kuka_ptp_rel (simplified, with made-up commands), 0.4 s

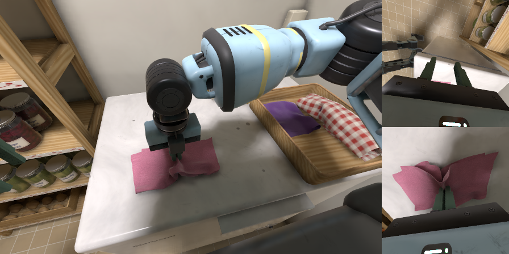R joints 136 21 -102 110 101 -79 87, 432 -41 39, 0 0 -100, 1 -100 0, 3. L joints 139 59 -88 122 -74 99 -26, 419 262 131, 0 0 -100, 100 -1 0, 44. Torso joints 342. Base. Camera 212 -21 391, 65 -18 -74, -26 -96 0

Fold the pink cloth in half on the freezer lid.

R: PTP_REL {A1 0.98, A2 0.35, A3 1.74, A4 -0.71, A5 2.05, A6 -1.27, A7 -0.92}
R: GRIP(6.0)
